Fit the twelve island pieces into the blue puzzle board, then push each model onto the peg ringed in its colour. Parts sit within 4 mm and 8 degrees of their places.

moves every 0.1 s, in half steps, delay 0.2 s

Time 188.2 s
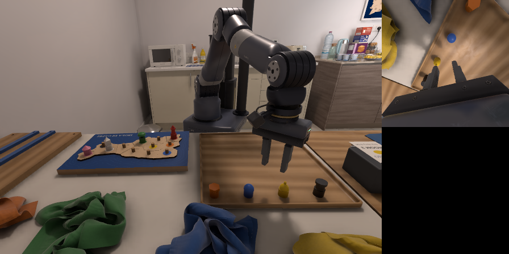C524 R554574346500600500427500568035e534489424

R501510498
hold
hold
hold
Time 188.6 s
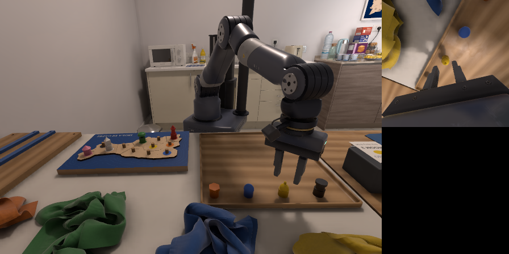C524 R559579343500600500427500568035e537494421

R499498502
hold
R499506502
R499520502
R499532502
R499538502
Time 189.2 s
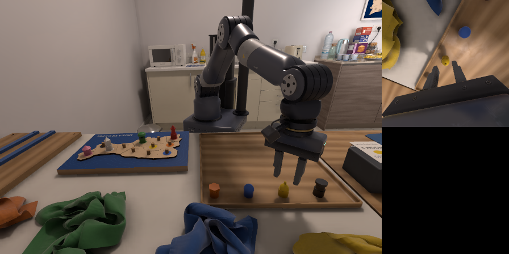C524 R559580343500600500427500568035e537494421

R500534503
R500524503
R499510502
R499502502
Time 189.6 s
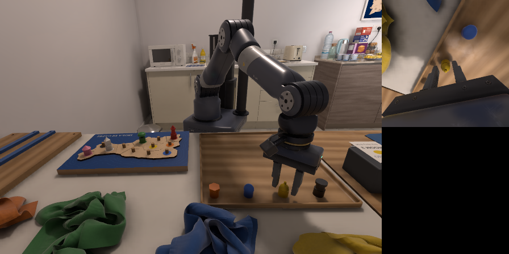C524 R559588343500600500427500568035e538497419

hold
R499498502500500500465
hold
hold
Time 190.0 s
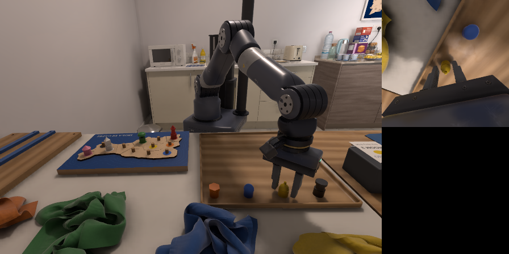C524 R559589343500600500427500568035e538497418

hold
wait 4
R499496504
hold
hold
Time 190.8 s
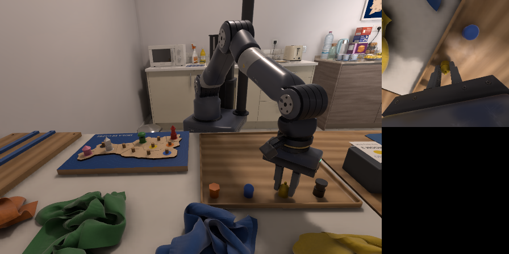C524 R559589343500600500427500568023e538497418

hold
R498484503
R493468507
R472452519
R447446533
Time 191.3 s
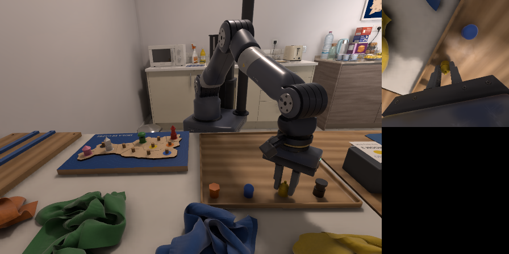C524 R559588343500600500427500568023e538497419

R427450546
R418464557502498501500
R411476559
R412484557
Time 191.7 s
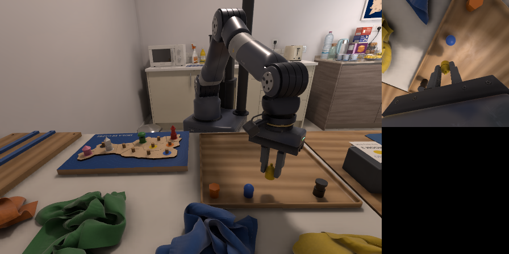C524 R548578349501600500427501568023e532486426

R411488559
R411492559
R409494558500498500500
R409496558
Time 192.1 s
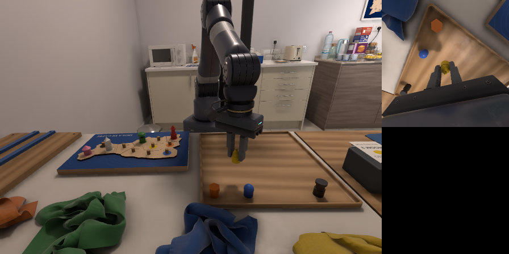C524 R528574362500600500426500568023e522476437

R411498559
R409498558
R409498558
R411500559
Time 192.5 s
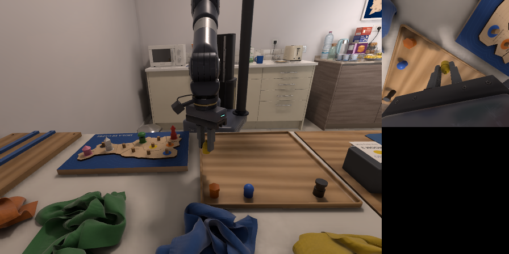C524 R509573374501600500426500567023e514470446

R412502557
R410502556499498502500
R409502558
R412506557
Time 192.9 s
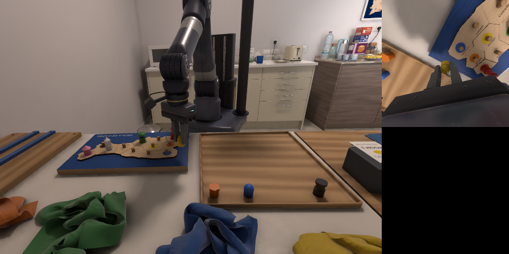C524 R489574386501600500426500567023e508467453

R424508551
R438510542
R459510527
R477510515
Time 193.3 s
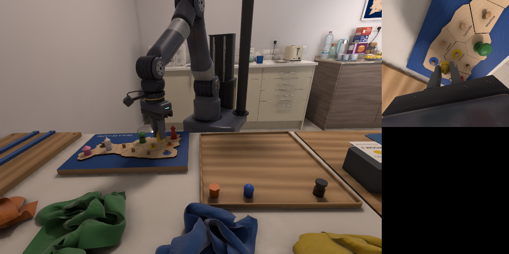C524 R470575398500600499425501566023e501466458

R490506507
hold
hold
hold
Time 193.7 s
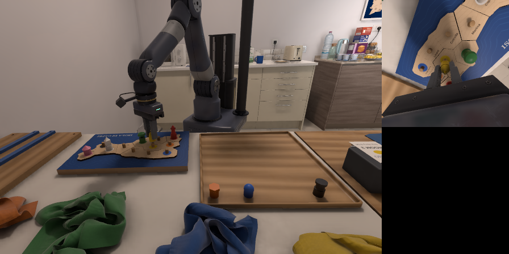C524 R463577402500600500425500566023e499467459

hold
R500500500
R501500498
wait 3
R499502502
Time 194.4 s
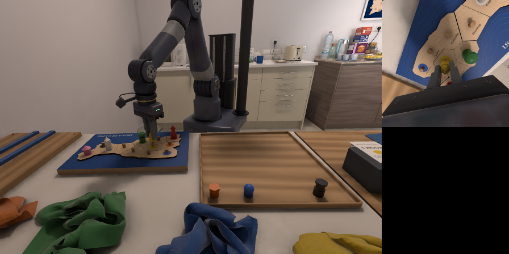C524 R463577401500600500425500566023e499467458

R499508502
R500510503
R502510501
R500510500
R499510502
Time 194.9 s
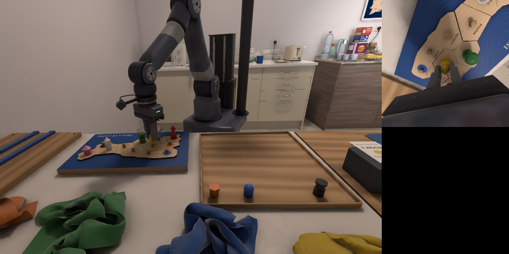C524 R463579401500600500425500566023e498467458

R500510503
R502512501
R500510500
R499508502
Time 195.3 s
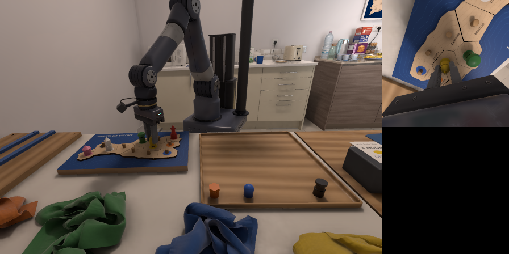C524 R463582401500600500425500566023e497468457

R500506503500500500510
R500504503500500500509
hold
hold
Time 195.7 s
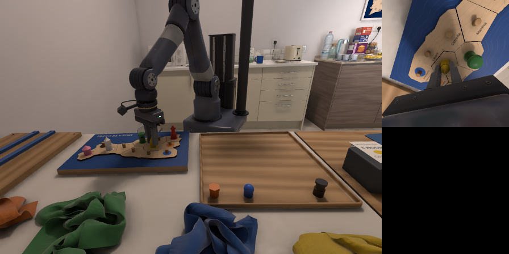C524 R464583401500600500425500566023e497469455

hold
hold
hold
hold
R500498500
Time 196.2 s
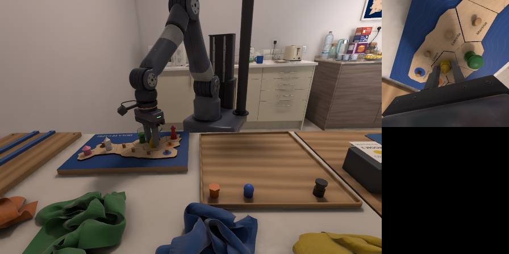C524 R463584401500600500425500566032e497469455

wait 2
R499484502500500500509
R500468500
R505454496
R515448486500498500500
R535458461500490500500
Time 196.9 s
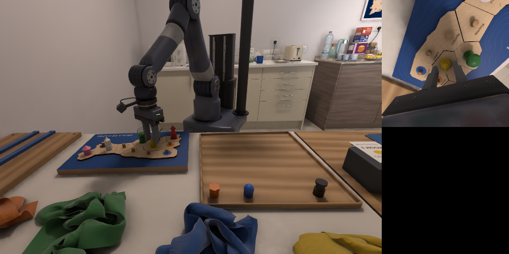C524 R463580401500600500425500566041e498468457

R555478436500484500500
R565492423500478500500
R567496420500474500500
R570498420500472500500
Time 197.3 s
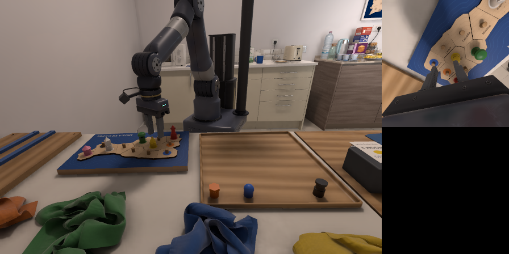C524 R471572393500600500421500561041e502467457

R571500418498472499500
R570500420500472497500
R570500420498472499500
R570500420498472499500
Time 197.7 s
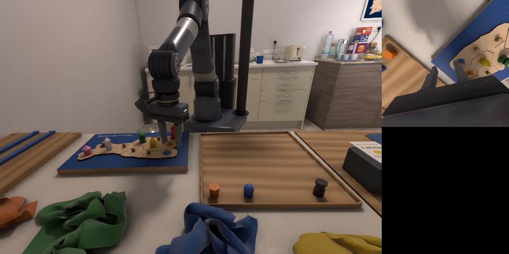C524 R486571375499600500410499544041e506471446

R569500421500472500500
R567506420500472500500
R564516425498474499500
R548532443498480499500
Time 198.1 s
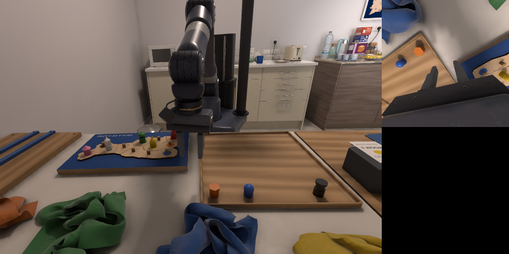C524 R502572358500600500403499524041e511479434

R534546463498486499500
R516542482498492499500
R505526496
R499510502
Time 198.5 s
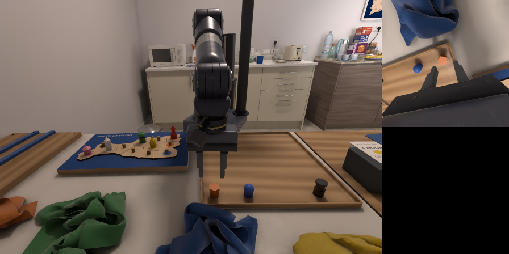C524 R514579344500600501400500508041e516489423

hold
hold
hold
hold
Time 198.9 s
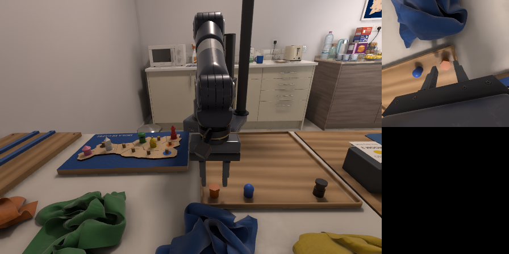C524 R514582344500600500400500507041e516490421

hold
R499498504
hold
R498496503
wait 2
R500506503500494500500
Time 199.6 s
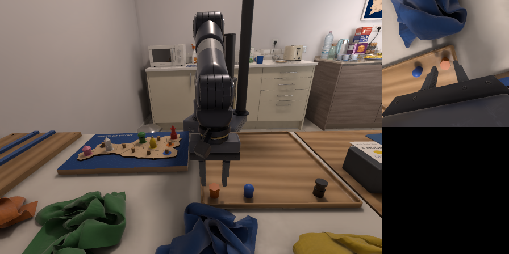C524 R514582344500600500400500507041e516490422

R502516504500490500500
R501524506500492500500
R499526504
R499520502
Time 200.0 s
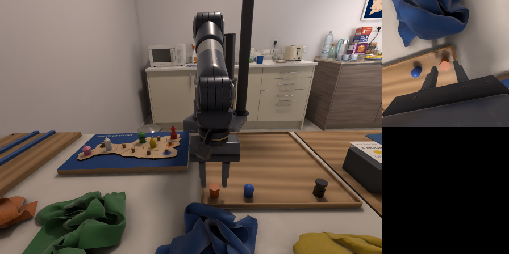C524 R514584344500600500400500503041e516491421

R499512502
R499504502
hold
hold
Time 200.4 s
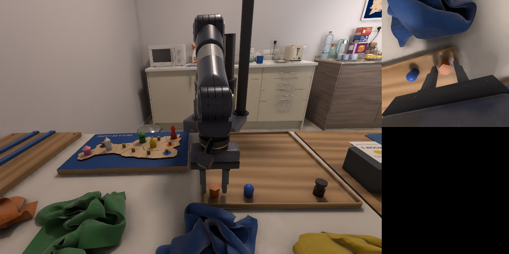C524 R514589344500600500400500501041e516492420

R499498502500500500460
hold
hold
hold
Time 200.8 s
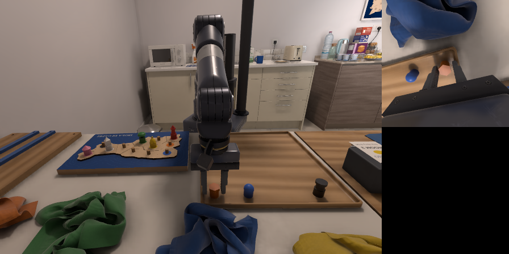C524 R514589344500600500400500501031e516493420

hold
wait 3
R499484504
R497468508
R488450523
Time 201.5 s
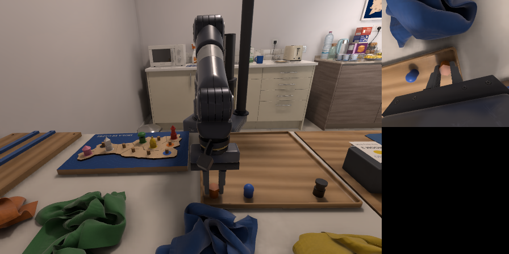C524 R514589344500600500400500501025e516493420

R476442544
R463446565
R456460579
R451476585500498500500
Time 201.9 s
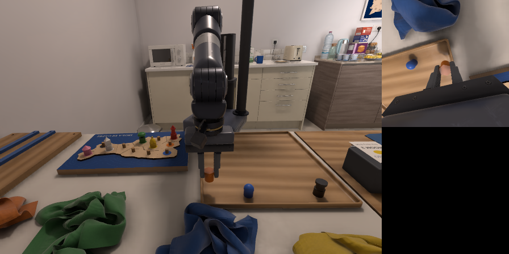C524 R510578350500600500400500501025e515486426

R449486589
R449492592
R450496590
R450498590
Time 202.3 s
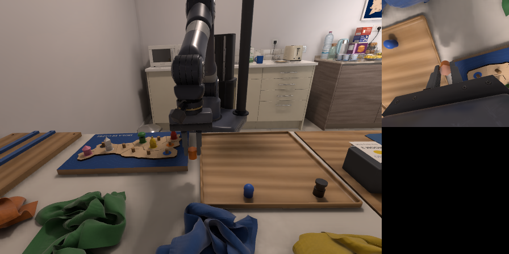C524 R500574369500600499400500501025e511474440

R449500589502498501500
R450502587
R454506585500498500500
R459508574
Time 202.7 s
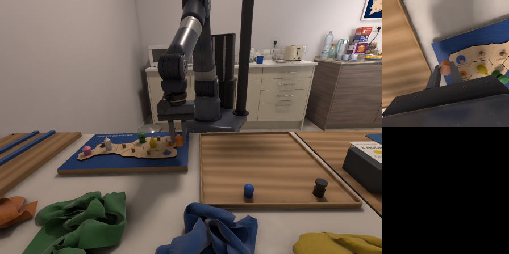C524 R488574388500600500400500500025e508467453

R465510559
R478512538
R488512521
R496508509
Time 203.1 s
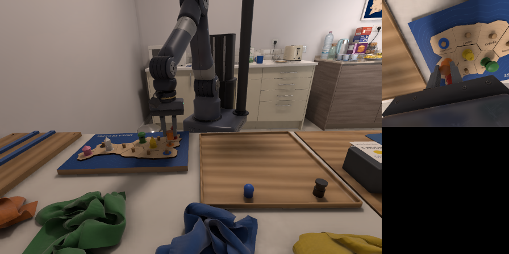C524 R479576402500600499400500499025e506464462

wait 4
R500500500
hold
R500500500
R500500500
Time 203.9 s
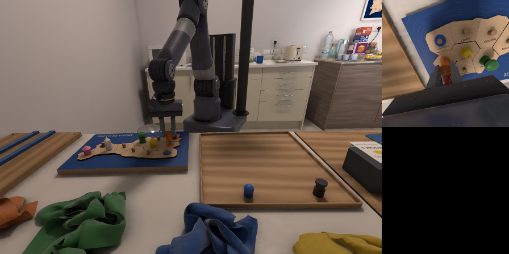C524 R479578404500600500400500499025e505464462

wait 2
R500502500
R500506500
R502510501
R500510503
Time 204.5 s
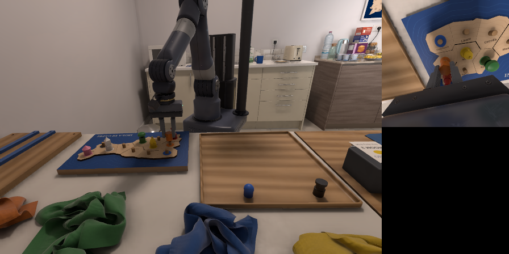C524 R479578404500600500400500499025e505464462

R500510503
R499510502
R499514502
R499512502
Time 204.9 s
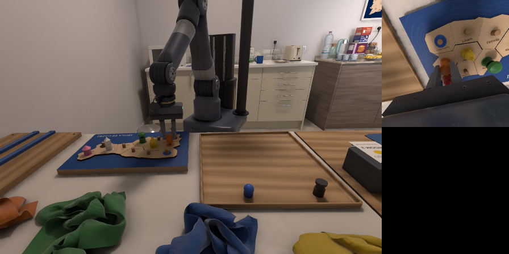C524 R479580404500600500400500499025e505465461

R500510500
R500508500
R499506502500500500510
R499504502500500500509
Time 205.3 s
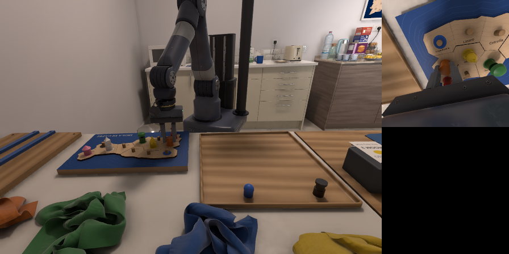C524 R479583404500600500400500499025e504465459

hold
hold
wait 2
R502484501500500500503
R503470500
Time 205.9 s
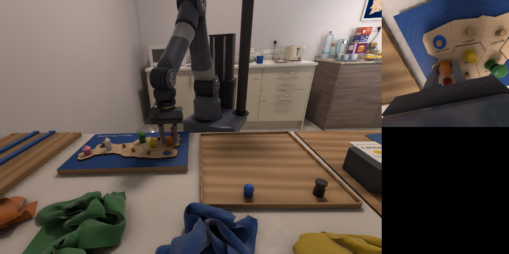C524 R479584404500600500400500499034e504466458

R512464487
R528468471
R549478449
R563486432
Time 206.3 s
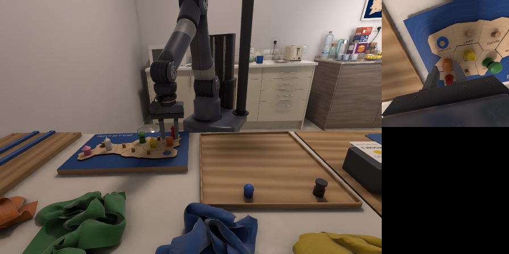C524 R481578402500600500400500499037e505464461

R568492426500502500500
R572494424
R571496425
R571498425
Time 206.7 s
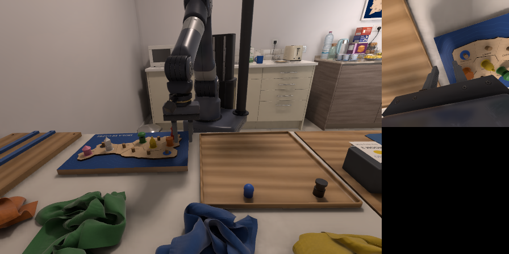C524 R495575387499600500400499500037e510466455

R569500424
R569500424498502499500
R571502425
R571504425
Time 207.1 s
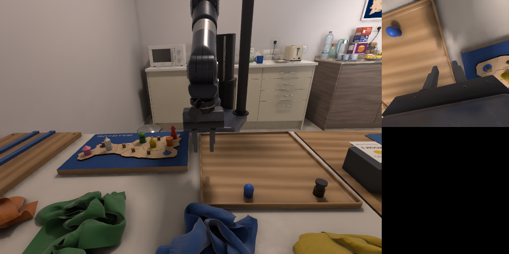C524 R511575370499600500400499500037e515472444

R568506426
R567510427
R560514437498502499500
R548518451
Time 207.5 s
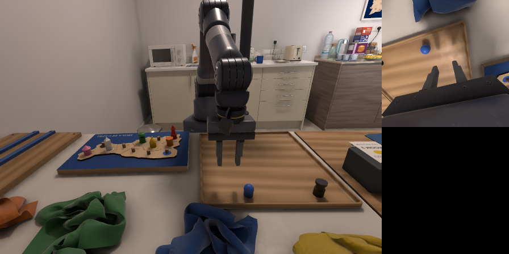C524 R527576353500600500400500501037e521480431

R528520471
R512518487
R503508495
hold
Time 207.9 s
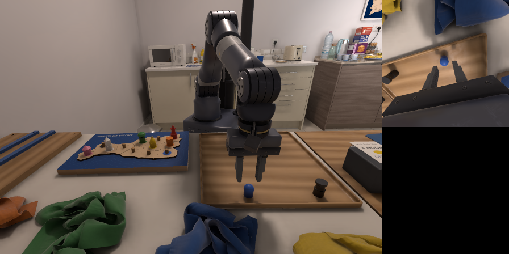C524 R536581344500600500400500502037e526490422

hold
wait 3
R499498504
hold
R498496503
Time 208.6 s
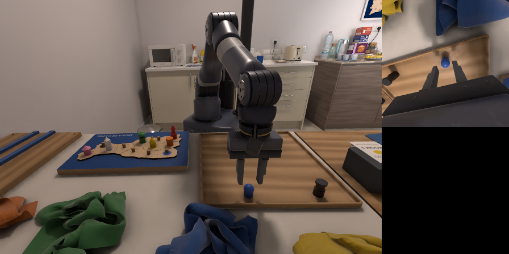C524 R536582343500600500400500502037e527491422

hold
hold
R500510503
R500522500
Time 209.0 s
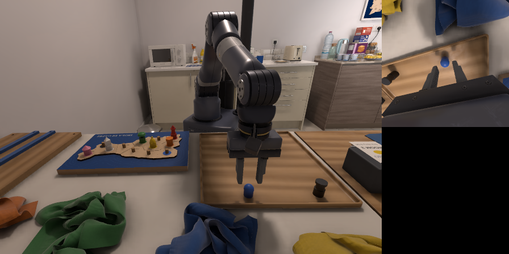C524 R536581344500600500400500502037e526490422

R500528500
R499528502
R500522503
R500514503
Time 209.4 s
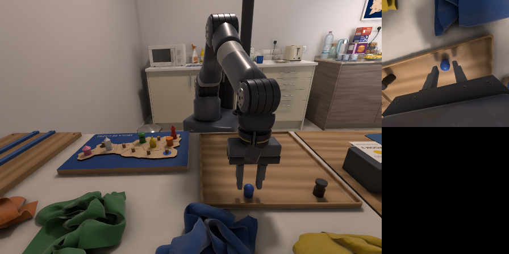C524 R536586344500600500400500502037e527492420

hold
hold
R498498503500500500463
hold
